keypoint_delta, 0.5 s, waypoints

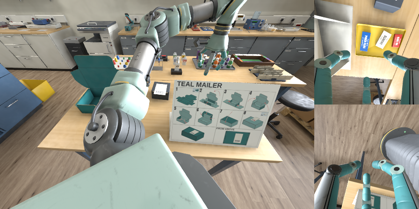R 492 351 -84, 2 100 0, -96 1 27, 30, tips 0 -23 147, 20 12 147, -20 12 147. L 257 255 505, 0 100 1, -55 -1 84, 86, tips 0 51 147, 44 -25 147, -44 -25 146. Base. Head 60 46. Camera 511, 0 72 70, 100 0 0

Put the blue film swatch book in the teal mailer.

R500500500495500501504499499i500500500m500500500 L500719507472501476532499519t500500500i500500500m500500500 B500500500 E500500
